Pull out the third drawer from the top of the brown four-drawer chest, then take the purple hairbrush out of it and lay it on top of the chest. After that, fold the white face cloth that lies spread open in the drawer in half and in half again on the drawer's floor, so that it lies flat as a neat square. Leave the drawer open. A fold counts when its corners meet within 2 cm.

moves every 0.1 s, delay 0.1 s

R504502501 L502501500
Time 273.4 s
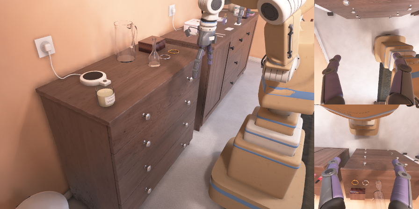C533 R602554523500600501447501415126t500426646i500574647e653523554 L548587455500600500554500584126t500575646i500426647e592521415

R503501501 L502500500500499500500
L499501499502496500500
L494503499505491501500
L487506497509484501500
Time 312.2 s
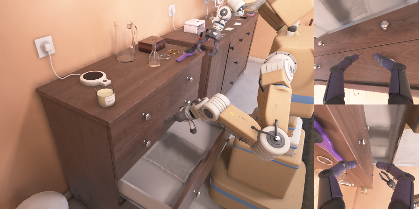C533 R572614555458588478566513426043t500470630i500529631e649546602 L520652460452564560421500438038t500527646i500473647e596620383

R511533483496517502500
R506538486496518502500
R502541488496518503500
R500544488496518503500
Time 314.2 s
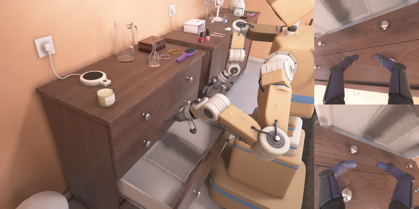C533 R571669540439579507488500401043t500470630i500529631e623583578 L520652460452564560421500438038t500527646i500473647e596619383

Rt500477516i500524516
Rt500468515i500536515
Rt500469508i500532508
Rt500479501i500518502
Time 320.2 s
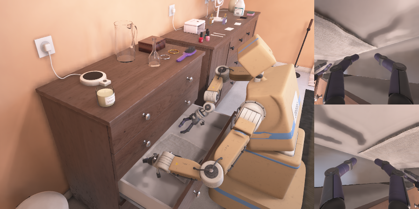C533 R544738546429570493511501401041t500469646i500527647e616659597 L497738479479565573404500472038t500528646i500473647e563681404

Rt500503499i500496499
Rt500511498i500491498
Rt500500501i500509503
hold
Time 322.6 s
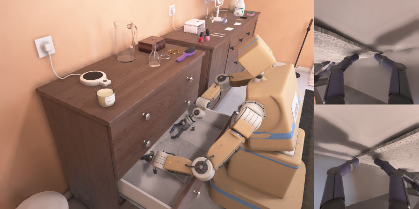C533 R529748544429570493511501401038t500473646i500527647e614669584 L492748494478563574404500472038t500527646i500473647e558689418

hold
hold
hold
R502500501i500501500
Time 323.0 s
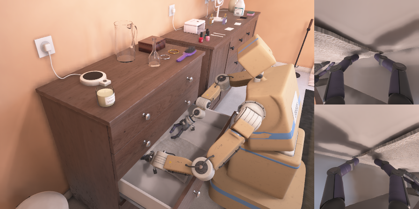C533 R529748544429570493511501401038t500473646i500527647e614669584 L492748494478563574404500472038t500527646i500473647e558689418

hold
hold
hold
R502500499t500505500i500495500 L504500500t500495500i500505500
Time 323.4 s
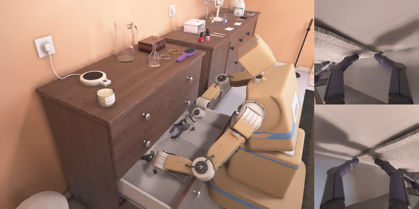C533 R529748544429570493511501401038t500473646i500527647e614669584 L492748494478563574404500472038t500527646i500473647e558689418

R502500498 L505500500
R502500497t500505500i500495500e503512494 L505500500i500505500
R502500497t500505500i500495500e503513495 L505499500t500495500i500505500
R503501498t500505500i500495500e502511494 L505499500t500495500i500505500
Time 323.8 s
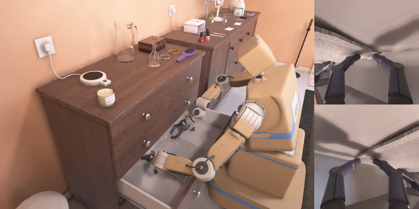C533 R529748543429570493510501401028t500478646i500523647e615671584 L493748495478563574404500472028t500522646i500478647e558690418

R503500497t500505500i500495500 L505499500t500495500i500505500
R503500497t500505500i500495500 L505499500t500495500i500505500
R502500497t500505500i500495500 L505500501t500495500i500505500
R502500497t500505500i500495500 L505500501t500495500i500506500
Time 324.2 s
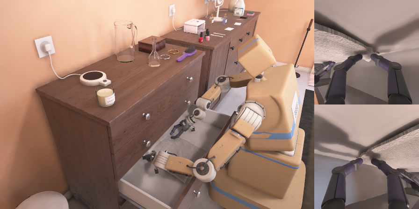C533 R529748542429570493511501401017t500484646i500518647e615671583 L494748495478563574404500471016t500516646i500483647e559690417

R503500497t500505500i500495500 L505500501t500495500i500506500
R503500497t500505500i500495500 L505499500t500495500i500506500
R502500497t500505500i500495500 L505499500t500495500i500506500
R502500498t500505500i500494500 L505500500t500495500i500506500
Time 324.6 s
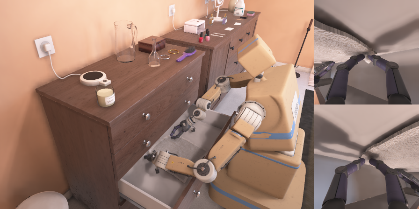C533 R530748540429570493511501401006t500490646i500512647e615671582 L496748495478563574404500472005t500511646i500489647e560690416

R502500498t500506500i500494500 L505500500t500495500i500507499
R503500497t500506500i500494500 L505500500t500494500i500508499
Rt500506499i500493499 L505500501t500498499i500509498
R502500498t500506499i500493499 Lt500495498i500508497
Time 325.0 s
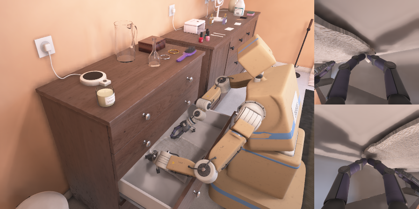C533 R530748539429570493510501401000t500495647i500508648e615671582 L497748495478563574404500471003t500510648i500490649e560691416

R502500499i500493499 L503500500t500490496i500513494
R503498499t500503499i500495498 L503497499t500487495i500517492
R503494499t500508496i500490495 L504494498
R504490498t500511495i500485493 L505489497i500517492
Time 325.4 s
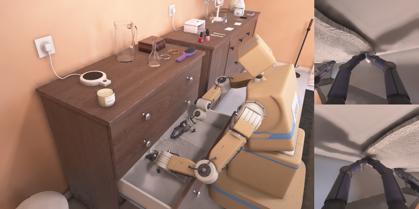C533 R530747539429570493511501401000t500496647i500507648e615671582 L497747495478563574404500472001t500509647i500491649e561690415

R506486497t500511495i500484493 L506485496
R507487496 L507486496
R506489496 L506489496
R504494498 L505495497
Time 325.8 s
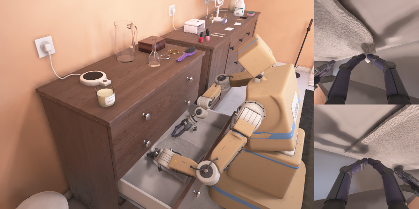C533 R532742537429570493511501401000t500496647i500508648e614668584 L499742494478563574404500471001t500509647i500491649e562688412

Rt500499499i500496498
R502500500
hold
Rt500503499i500494498
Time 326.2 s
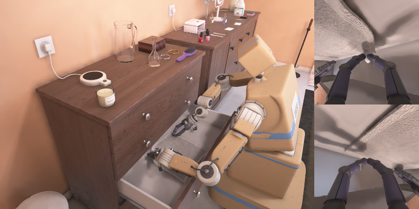C533 R532742537429570493511501401000t500494647i500507648e614668584 L499742494478563574404500472001t500509647i500491649e562688411

Rt500504498i500493497
hold
Ri500495498
Ri500494497
